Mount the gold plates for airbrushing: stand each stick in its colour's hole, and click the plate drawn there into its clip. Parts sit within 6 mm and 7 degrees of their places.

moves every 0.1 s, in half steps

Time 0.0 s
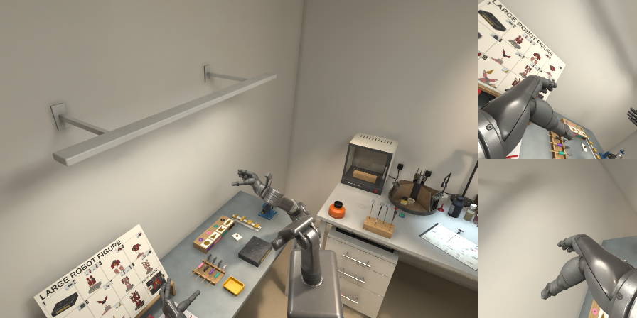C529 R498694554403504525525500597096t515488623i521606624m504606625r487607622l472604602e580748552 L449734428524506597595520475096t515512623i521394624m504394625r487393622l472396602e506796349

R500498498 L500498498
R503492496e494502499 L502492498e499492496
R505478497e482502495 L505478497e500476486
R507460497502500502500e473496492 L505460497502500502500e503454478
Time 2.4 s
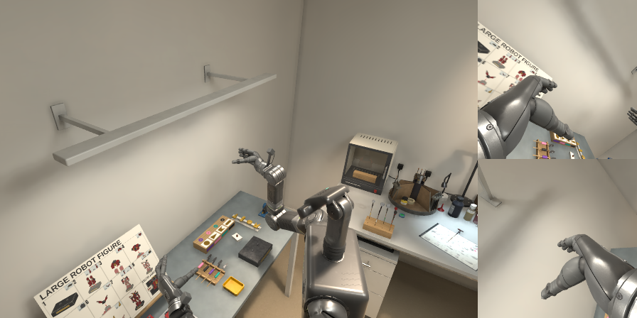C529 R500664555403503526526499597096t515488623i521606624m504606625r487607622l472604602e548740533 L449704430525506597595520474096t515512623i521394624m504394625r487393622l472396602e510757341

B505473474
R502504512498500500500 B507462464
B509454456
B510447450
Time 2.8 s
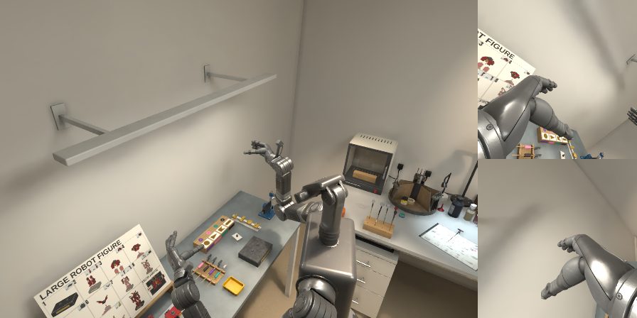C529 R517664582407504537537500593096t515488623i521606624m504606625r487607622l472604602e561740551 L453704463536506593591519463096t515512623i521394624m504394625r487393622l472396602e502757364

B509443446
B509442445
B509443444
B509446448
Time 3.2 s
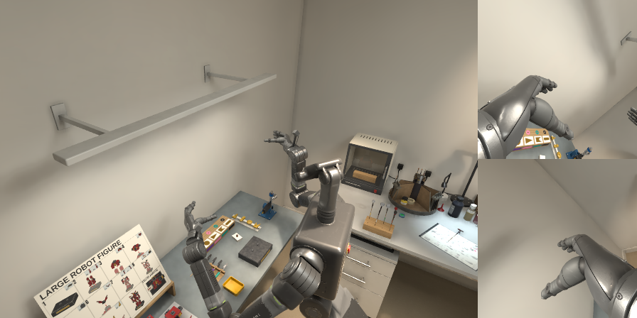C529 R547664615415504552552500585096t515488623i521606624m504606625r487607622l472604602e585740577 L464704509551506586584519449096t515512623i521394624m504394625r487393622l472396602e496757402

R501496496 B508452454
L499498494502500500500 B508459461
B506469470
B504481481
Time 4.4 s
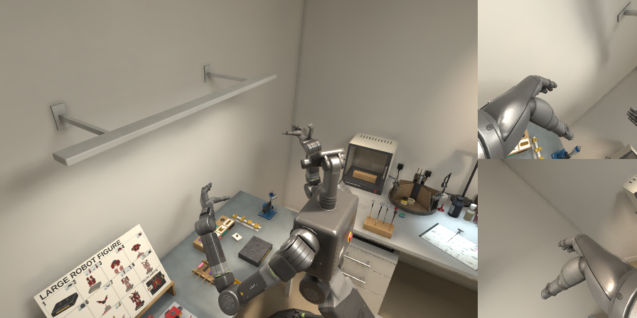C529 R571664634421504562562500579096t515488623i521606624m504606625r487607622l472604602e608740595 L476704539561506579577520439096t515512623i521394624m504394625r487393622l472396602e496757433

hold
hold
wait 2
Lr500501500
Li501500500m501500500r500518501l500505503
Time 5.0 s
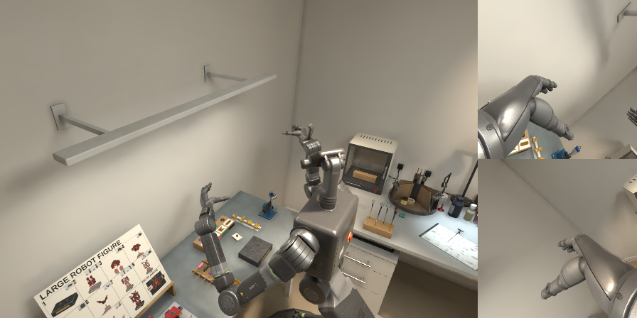C529 R571664634421504562562500579096t515488623i521606624m504606625r487607622l472604602e608740595 L476704538561506579577520439096t515512623i521394624m504394625r487394622l472396602e496757433

Li502500500r501547490l503533506
Li502500500m502500500r502562461l507560489
Lr502544450l507557460
Lr502518458l502529455
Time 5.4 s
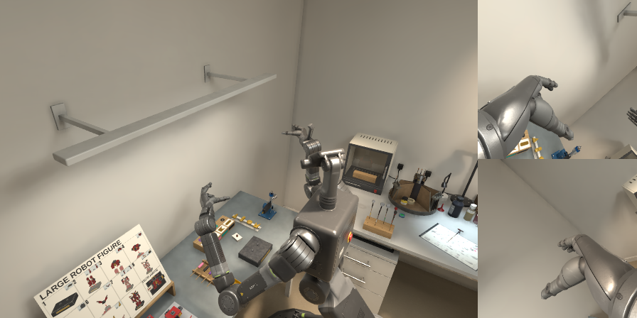C529 R571664634421504562562500579096t515488623i521606624m504606625r487607622l472604602e608739595 L476704538561506579577520439096t515512623i523394624m506394625r489459579l478462580e496757433

Ll500505470
Ll500499489
Lr500500497l501500496
Rr500499500 Ll501500498
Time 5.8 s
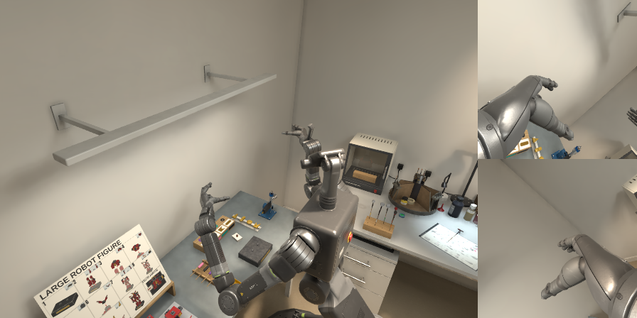C529 R571664634421504562562500579096t515488623i521606624m504606625r487607622l472604602e608739595 L476704538561506579577520439096t515512623i523394624m506394625r490460567l479461560e496757433

Ri501500500m501500500r500482501l500495503
Ri502500500r501452490l503467506
Ri502500500m502500500r502438461l507440489
Rr502456449l507443460
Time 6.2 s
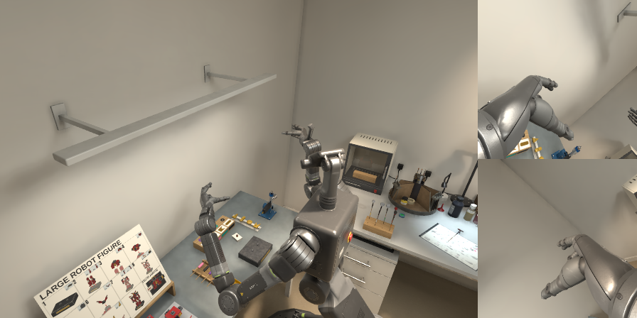C529 R571664634421504562562500579096t515488623i523605624m506606625r489547598l477555601e608739595 L476704538561506579577520439096t515512623i523394624m506394625r490460566l479461560e496757433

Rl502471455
Rr501498481
Rl500501489
Rr500500495l501500495
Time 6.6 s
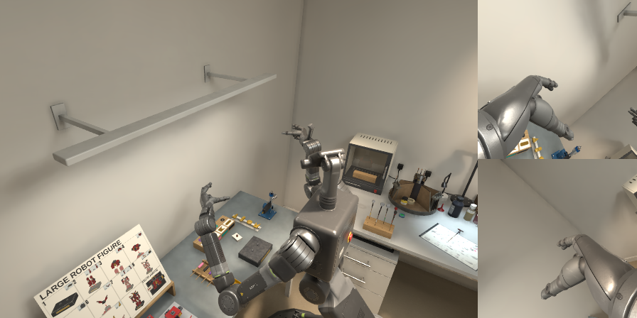C529 R571664634421504562562500579096t515488623i523606624m506606625r490540568l478539562e608739595 L476704538561506579577520439096t515512623i523394624m506394625r490460566l479461560e496757433

R496498497500498498500
R488502498501496492500
R474506498500492484500
R458514498501486476500e494496501
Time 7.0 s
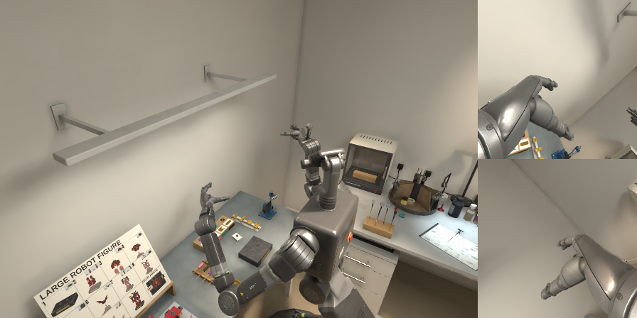C529 R568666634419509559558496581096t515488623i523606624m506606625r490540566l479539559e608739595 L476704538561506579577520439096t515512623i523394624m506394625r490460566l479461560e496757433

R442520498501480468500e490496501
R428528496502474460500e490496501
R414536492505468450500e493492503
R405546486506462444500e493492505
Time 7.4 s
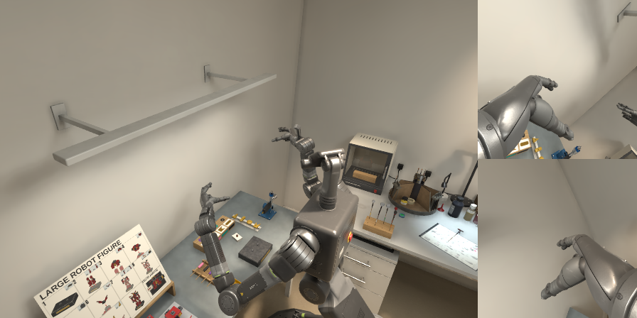C529 R555672633416529546542482589096t515488623i523606624m506606625r490540566l479539559e606738595 L476704538561506579577520439096t515512623i523394624m506394625r490460566l479461560e496757433

R402554482509456439500e491490505
R399564475511450435500e491488505
R396576467514444431500e491488505
R399584459516438430500e489488506
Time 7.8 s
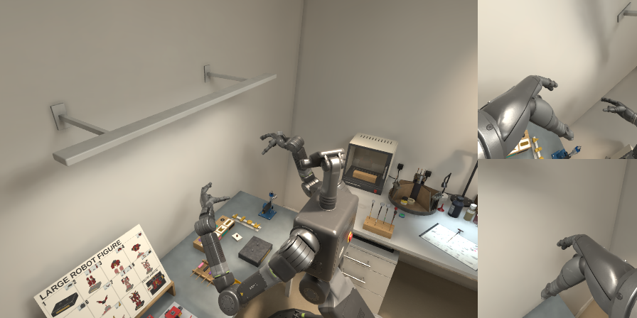C529 R532688627428567519493465593096t515488623i523606624m506606625r490540566l479539559e604736596 L476704538561506579577520439096t515512623i523394624m506394625r490460566l479461560e496757433

R406592452518430430500e489486506
R417596447518426434500
R427600445517422438500
R438604442519418442500
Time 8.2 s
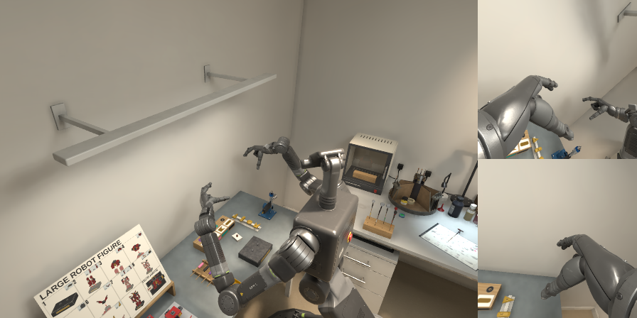C529 R517709617461592500434472570096t515488623i523606624m506606625r490540566l479539559e602733598 L476704538561505579577520439096t515512623i523394624m506394625r490460566l479461560e496757433

R448604442518414448500e491484507
R460602442515412454500e491482507
R471598447512414461500e493482507
R479594450509416469500e491484505
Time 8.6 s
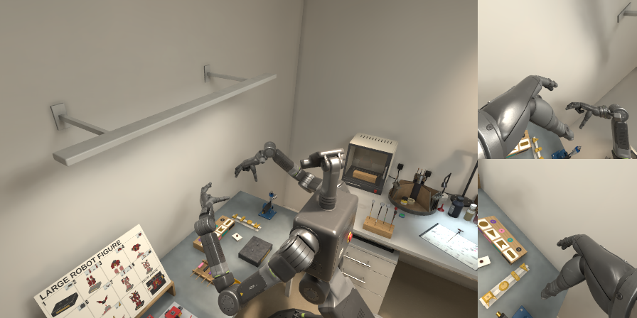C529 R510730606493600496402493518096t515488623i523606624m506606625r490540566l479539559e600730599 L476704538561505579577520439096t515512623i523394624m506394625r490460566l479461560e496757433

R486588456505418477500e491484505
R491582462502422484500e491484505
R496574469497426490500e491486505
R499568476497432495500e491486505
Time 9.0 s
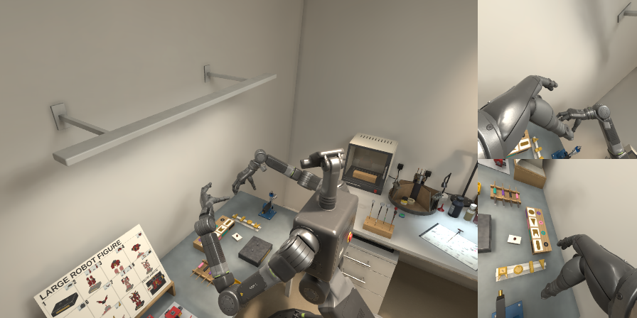C529 R509746599506600496406505466096t515488623i523606624m506606625r490540566l479539559e598727600 L476704538561505579577520439096t515512623i523394624m506394625r490460566l479461560e496757433

R503560480494440501500e493486505
R504556486493448505500e495486503
R503550492493454507500e495488503
R503542496494460511500e495490503
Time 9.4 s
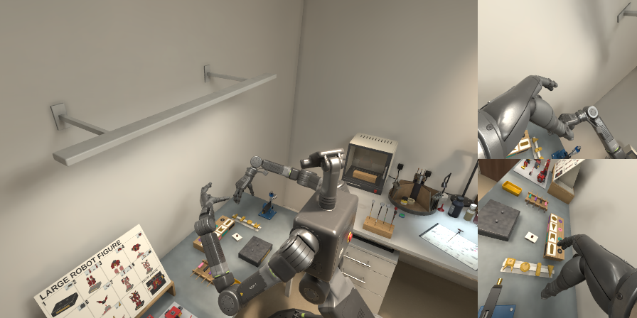C529 R509758597505600494424500435096t515488623i523606624m506606625r490540566l479539559e597724600 L476704538561505579577520439096t515512623i523394624m506394625r490460566l479461560e496757433

R504536501494466513500e495490503
R504530503494474513500e498490502
R503526505496478512500e498492502
R501522504498482512500e496494501
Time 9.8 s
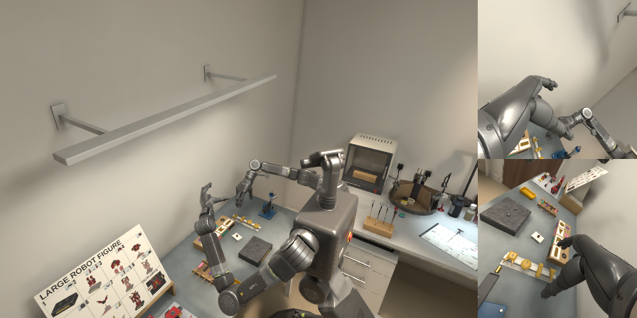C529 R510763598498600491436492424096t515488623i523606624m506606625r490540566l479539559e596722601 L476704538561506579577520439096t515512623i523394624m506394625r490460566l479461560e496757433

R501516506499486510500e496494501
R501512506499490508500e498494502
R501508504499494506500e498496502
R502504500499496504500
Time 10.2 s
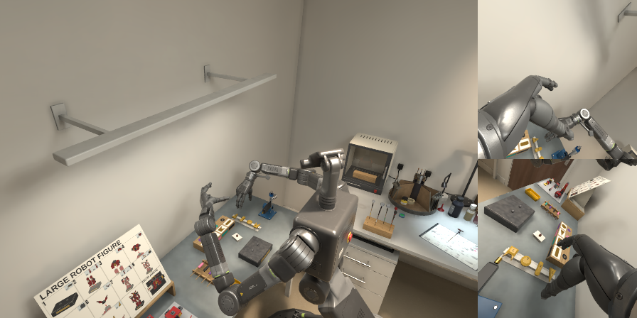C529 R509767599493599489443487419096t515488623i523606624m506606625r490540566l479539559e596721601 L476704538561505579577520439096t515512623i523394624m506394625r490460566l479461560e496757433

hold
hold
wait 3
R501496496
R501494496
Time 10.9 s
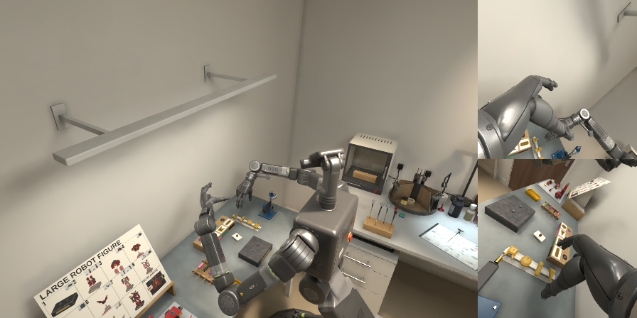C529 R509767599493599489443487419096t515488623i523606624m506606625r490540566l479539559e596721601 L476704538561505579577520439096t515512623i523394624m506394625r490460566l479461560e496757433

hold
hold
hold
R499518494502500498500t500502501i500495501m500498500 L503510496495498505500t500498501i500505501m500502500
R497538490507500497500t500507501i500489501m500492500 L505524495489498508500t500493501i500511501m500508500
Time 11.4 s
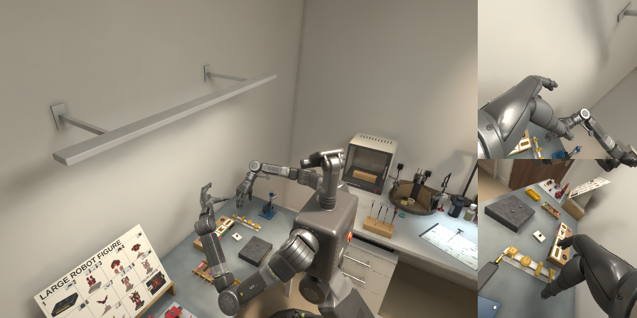C529 R509768599493599490443488419096t515488623i523604625m506606625r490540566l479539559e596722601 L476705538561507579577520439096t515512623i523396625m506394625r490460566l479461560e496757433

R494562485509500493500t500511501i501486501m500488500 L505542495482496516500t500489501i501514501m500512500
R494570487511500494500t500513501i501488500m500488500 L505554493475496519500t500487501i501512500m500512500
R494564487509500493500t500512500i500489500m500488500 L503562490470494524500t500488500i500511500m500512500
R495544491507500497500t500512500i500491500m500488500 L505566491470494524500t500488500i500511500m500512500
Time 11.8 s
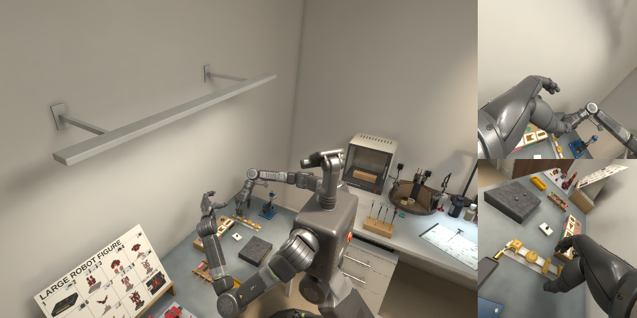C529 R508781597497600496443495418072t515503625i524588626m506591625r490540566l479539559e593726599 L476716537556527578576520438072t515497625i524412626m506409625r490460566l479461560e495756428

R499522494504500499500t500505500i500495500m500490500 L504568488470494526500t500488500i500512500m500512500
R500508498t500505500i500497500m500495500 L502568484468494526500t500488500i500511500m500512500
Rt500505500i500498500 L499564482468492526500t500489500i500512500m500512500
R500498498t501524497i499488499m500490498r500500498l500500498 L495564477468492524500t500490500i500513500m500512500
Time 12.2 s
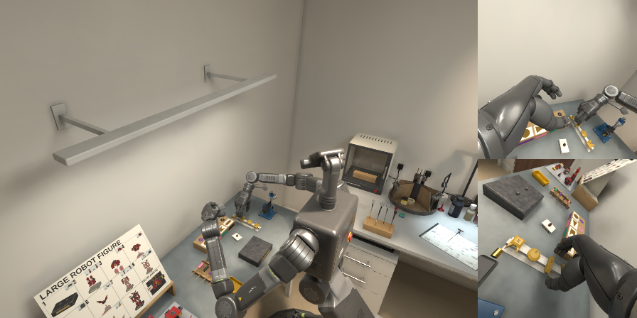C529 R508784596498600498443497418057t515510624i524582626m506582625r490540566l479539559e592727598 L476731535546552572576520438043t515483625i524427626m506424625r490460566l479461560e494754422

Rt500502500i500499500m500499500r500500501l501500500 L494564475468492524500t500491500i500506500m500512500
Rr500500501l500500501 L492562471468492524500t500490500i500506500m500505500
L490558468468492526500t500496500m500505500
L489556466468490526500t500496500
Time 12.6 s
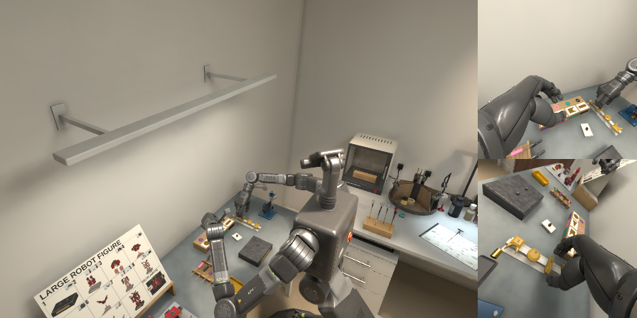C529 R508784596498600498443497418052t515514624i524580626m506581625r490540566l479539560e592727598 L474744529532573561576519438023t515473625i524436626m506434625r490460566l479461560e494753417

Ri500501500 L487552462468490524500t500495499i499503499m500504499
L488548460468490524500t501484495i499508497m500508497r500500498l500500498
L484544455468490524500t500497499i500501499m500502499r499500500l500500499
L485542453468488524500t500503501i501497501m500498501r500500501
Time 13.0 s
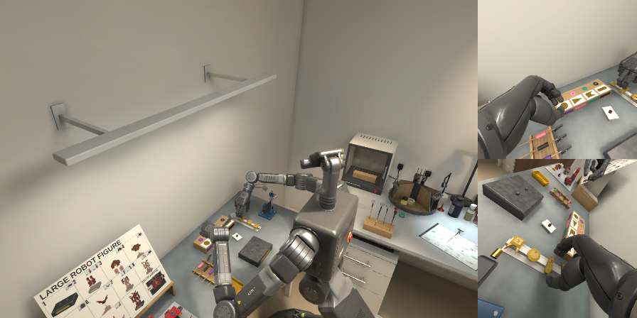C529 R508784596498600498443497418053t515513624i524581626m506581625r490540566l478539560e592727598 L470755521514588545577519439006t516462622i523442624m506441624r490460565l479461559e494751413

L483538449470488526500r500500501l500500501
L483534449470488526500
L483530447470488526500i500499500
L482528445470486524500
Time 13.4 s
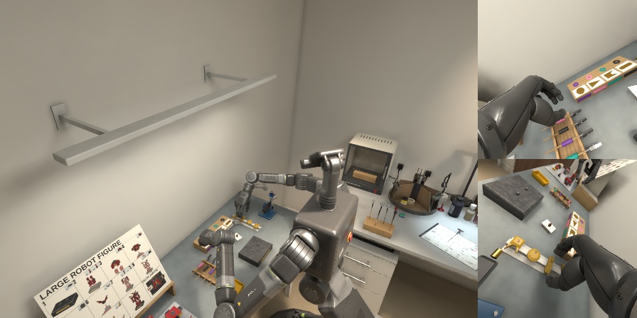C529 R508784596498600498443497418053t515513624i524581626m506581625r490540566l478539560e592727598 L466763510495596527579520442017t515469624i524437625m506437625r490460566l478461560e494750409

L479540446469488522500
L478556454469488516500
L480574471475492506500
L484578488482494499500
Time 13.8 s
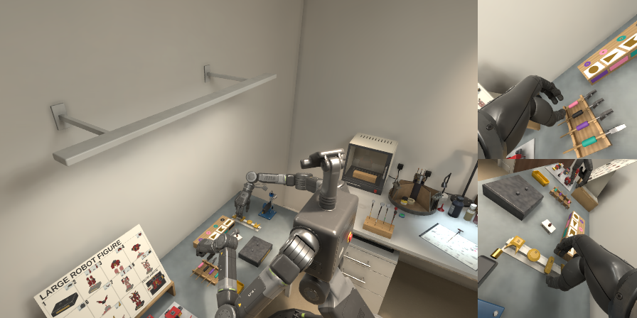C529 R508784596498600498443497418053t515513624i524581626m506581625r490540566l478539560e592727598 L461773500483598506581518444018t515470624i524437625m506437625r490460566l478461560e495750407

L488564496490496497500
L494544501495498495500
L498522502
L500508500
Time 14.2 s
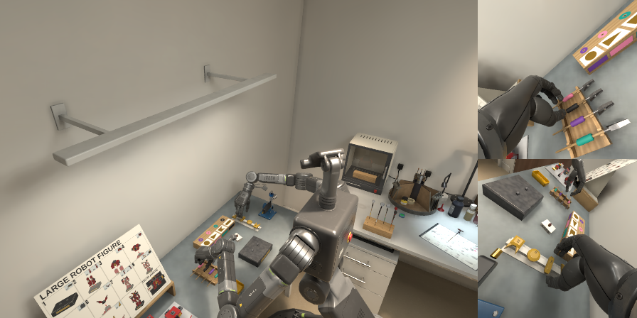C529 R508784596498600498443497418053t515513624i524581626m506581625r490540566l478539560e592727598 L459784500486599501583512445018t515470624i524437625m506437625r490460566l478461560e497753409

hold
hold
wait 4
L502496498
hold
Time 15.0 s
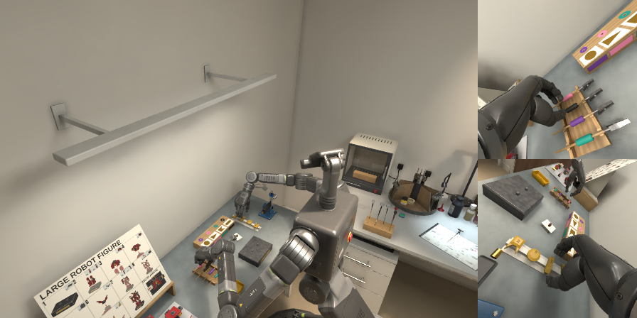C529 R508784596498600498443497418053t515513624i524581626m506581625r490540566l478539560e592727598 L459784500486599501583513445018t515470624i524437625m506437625r490460566l478461560e497753408

hold
hold
R499510494500498500500 L507512505
R495522491 L514526512
R496528489500498498500 L516534512498500498500
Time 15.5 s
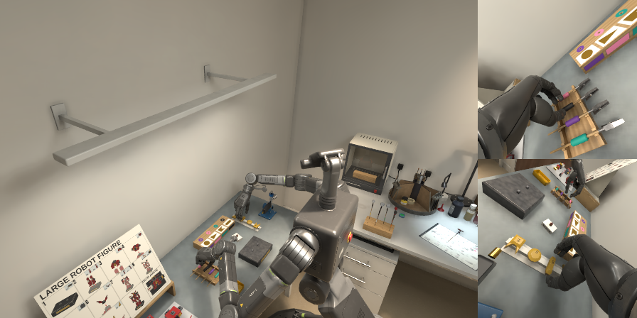C529 R507787595498600498444497417053t515513624i524581626m506581625r490540566l478539560e591728597 L460787502486599501583512445018t515470624i524437625m506437625r490460566l478461560e498754409

R499526494 L511530508
R501524496 L506526501
R502520498e496502497 L504524499
R500510498 L502514498
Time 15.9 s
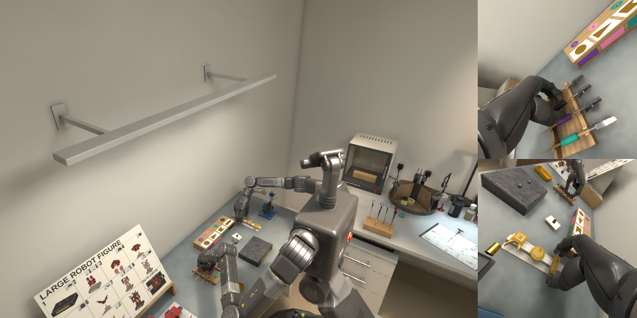C529 R507792595499600498444498417053t515513624i524581626m506581625r490540566l478539560e590730596 L461793502487599500583511445018t515469624i524437625m506437625r490460566l478461560e500756410

R500502500
hold
Rt500503500i500497500m500497500 Lt500498500i500503500m500503500
Rt500509500i500492500m500492500 Lt500495500i500505500m500505500
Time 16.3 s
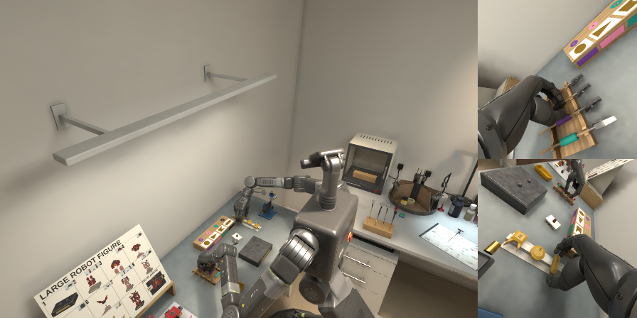C529 R507792595499600498444498417051t515514625i524579626m506580625r490540566l478539560e590730596 L461793502487599500583511445015t515468624i524438625m506438625r490460566l478461560e500756410

Rt500502500i500499500m500499500 Li500505500m500505500
R502498498t500505499i500499499m500498499r500500498l501500498 Lt500496500i500501500m501500500
Rr500500497l501500497 Lm500499500
Rt500506499i500497499m500496499 Lt500497499i499503499m500503499r500500499l501500499
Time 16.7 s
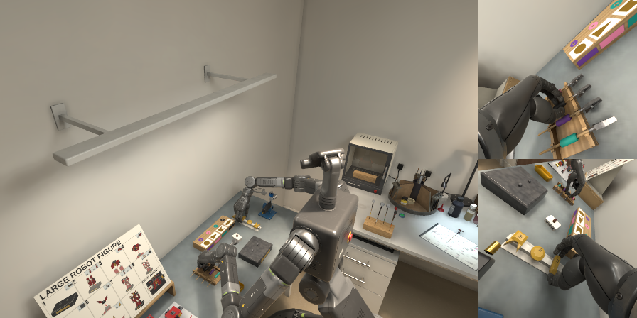C529 R507792595499600498444498417044t515518624i524577625m506578625r490540564l479539558e590730596 L461793502487599500583511445010t515465625i524440626m506439626r490460566l478461560e500756410

Ri500497500r500500497l500500497 Lt500495498i499505498m500505498r500500497l501500497
Rr500500497
Rl500500498 Lt500495498i499504499r500500497l500500497
Rt500505500r500501498l500501498 Lr500500497l500500498
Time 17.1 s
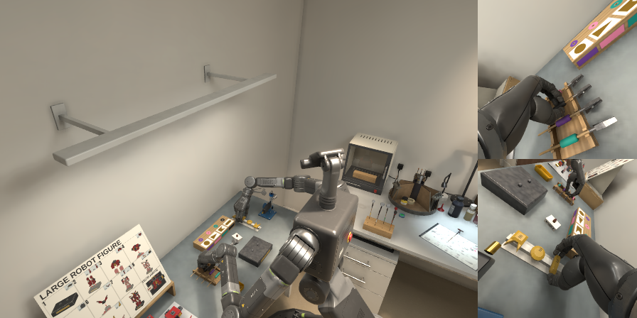C529 R507792595499600498444498417043t515518624i524576625m506577625r490540561l479539555e590730596 L461793502487599500583511445008t515465624i524442625m507442625r490460563l479461556e500756410

Rr500501498 Lm499502500r500500497l500499498
Lt500494499r500499498l500499498
R500492498 L500488500
R500484498m500496500r500501499 L500470500502500500500e486488500
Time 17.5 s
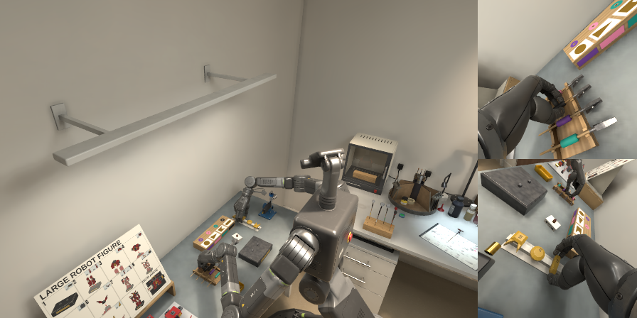C529 R507792595499600498444498417043t515518624i524576625m506577625r490541559l478540554e590730596 L461792502487599500583511445008t515465624i523442625m506441626r490459560l478460554e500756410

R502470500 L501450506504500499500i500503499r500499499l500499499
R502460500 L502438514509500495500
R504452503497502504500 L506438531518498488500
R505450505495510505500 L507446548525496481500
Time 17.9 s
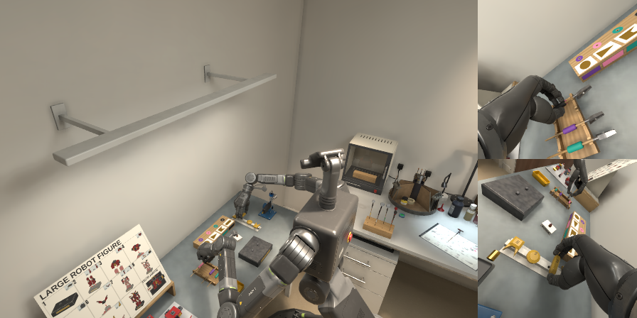C529 R507784595498600497443496418043t515518624i524576625m506577625r490542559l478540554e591727598 L462781507492599509584512447008t515465624i524442625m506441626r490459559l478459553e497754412

R513450510491520509500 L510456558529496478500
R518456515486528512500 L509460562533496479500
R520460517484532516500 L511462562533496479500
R522462517484534516500 L509464560533496479500
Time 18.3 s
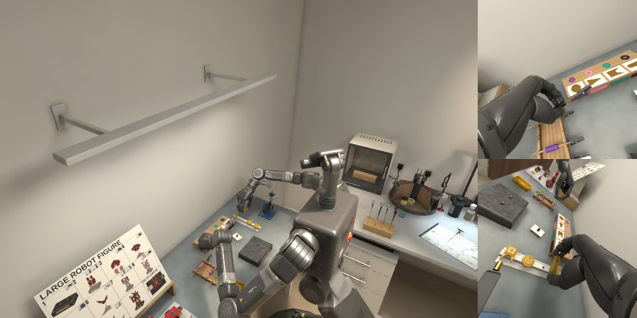C529 R510775598488599489429484431043t515518624i524576625m506577625r490542559l478540554e602727601 L464773520506595530587509451008t515465624i524442625m506441626r490459559l478459553e497756419

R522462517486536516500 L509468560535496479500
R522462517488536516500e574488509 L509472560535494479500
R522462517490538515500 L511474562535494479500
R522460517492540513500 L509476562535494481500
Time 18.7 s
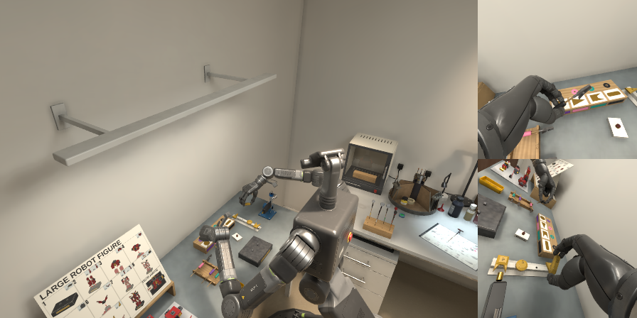C529 R513768602474596486417471453043t515518624i524576625m506577625r490542559l478540554e617725602 L467767534518583552590507456008t515465624i524442625m506441626r490459559l478459553e500760427

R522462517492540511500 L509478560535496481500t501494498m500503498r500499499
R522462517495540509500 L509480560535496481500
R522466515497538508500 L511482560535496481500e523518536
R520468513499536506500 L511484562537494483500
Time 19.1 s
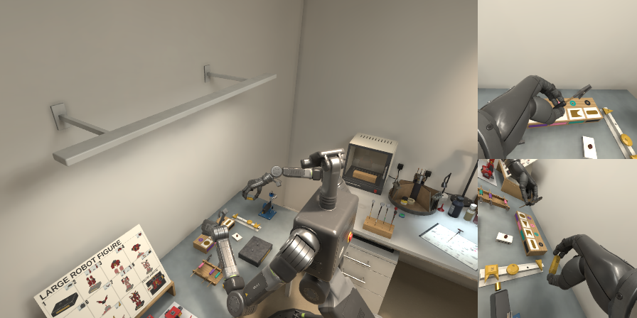C529 R517761606466593491409464478043t515518624i524576625m506577625r490542559l478540554e629720602 L469763547527566570592505460008t515465624i524442625m506442625r490458558l478459553e504764434

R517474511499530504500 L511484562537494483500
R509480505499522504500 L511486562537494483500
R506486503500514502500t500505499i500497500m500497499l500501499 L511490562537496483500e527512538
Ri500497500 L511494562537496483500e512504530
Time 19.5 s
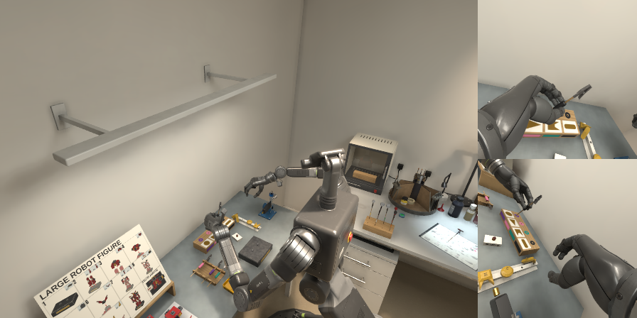C529 R519758608463593496408463491034t515524624i524573625m506573624r490542559l478541553e635715602 L472760561531543585593503465008t515465624i524442625m506442625r490458558l478459553e511767442

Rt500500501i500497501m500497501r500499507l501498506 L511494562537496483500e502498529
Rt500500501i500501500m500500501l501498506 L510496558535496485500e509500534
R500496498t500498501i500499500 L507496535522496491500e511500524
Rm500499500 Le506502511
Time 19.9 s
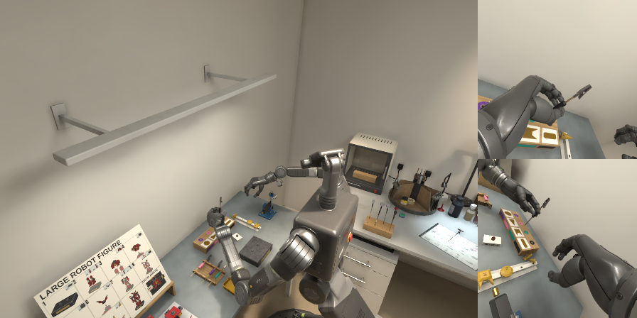C529 R519758608463593496408463491033t515524625i524572625m506572625r490540565l479539559e635715602 L473759571531524592594502467008t515465624i524442625m506442625r490458558l478459553e512767448

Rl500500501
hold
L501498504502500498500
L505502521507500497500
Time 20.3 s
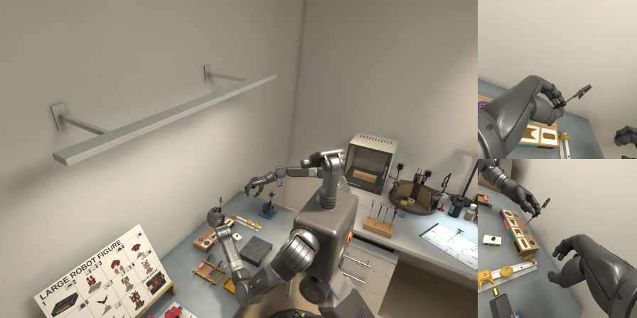C529 R519758607463593496408463491032t515523625i524571625m506571625r490541566l479539560e635715602 L474759572531523592595501468008t515465624i524442625m506442625r490458558l478459553e512767448

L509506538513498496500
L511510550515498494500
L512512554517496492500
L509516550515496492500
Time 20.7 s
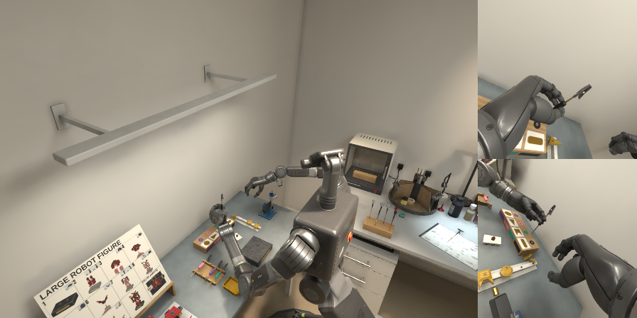C529 R519758608463593496408463491032t515523625i524571625m506571625r490541566l479539560e635715602 L476761582531511595595500469008t515465624i524442625m506442625r490458558l478459553e515766457

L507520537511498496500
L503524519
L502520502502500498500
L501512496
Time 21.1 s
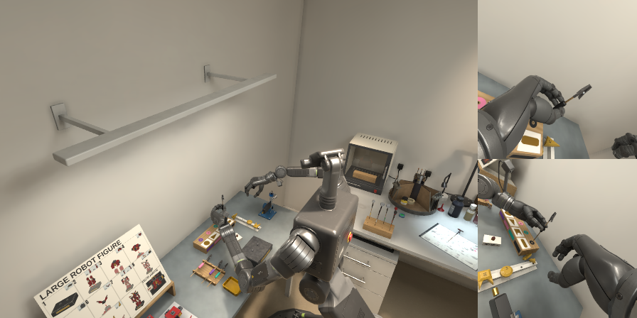C529 R519758608463593496408463491032t515523625i524571625m506571625r490541566l479539560e635715602 L476766586530507595595500470008t515465624i524442625m506442625r490458558l478459553e515765461

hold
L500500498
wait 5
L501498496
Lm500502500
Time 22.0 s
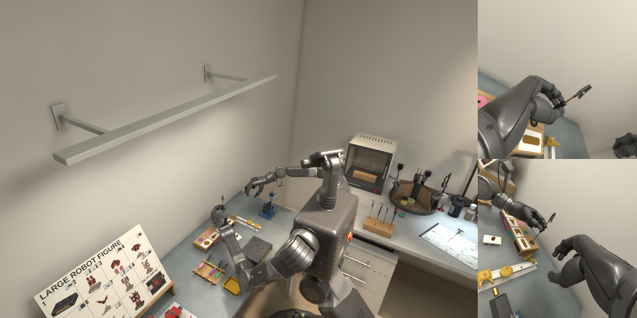C529 R519758608463593496408463491032t515523625i524571625m506571625r490541566l479539560e635715602 L476766586530507595595500470008t515465624i524442625m506442625r490458558l478459553e515765461

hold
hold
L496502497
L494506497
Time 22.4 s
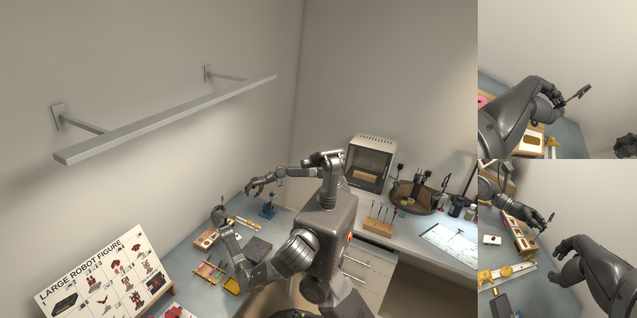C529 R519758608463593496408463491032t515523625i524571625m506571625r490541566l479539560e635715602 L476767586530507595595500470008t515465624i524442625m506441626r490458558l478459553e515765461

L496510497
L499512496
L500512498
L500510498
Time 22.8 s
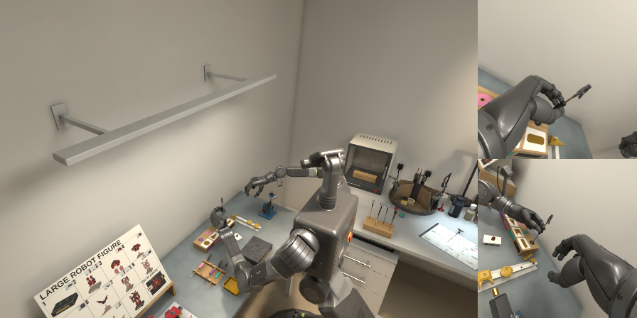C529 R519758608463593496408463491032t515523625i524571625m506571625r490541566l479539560e635715602 L476770586530507595595500470008t515465624i524442625m506441626r490458558l478459553e513764460

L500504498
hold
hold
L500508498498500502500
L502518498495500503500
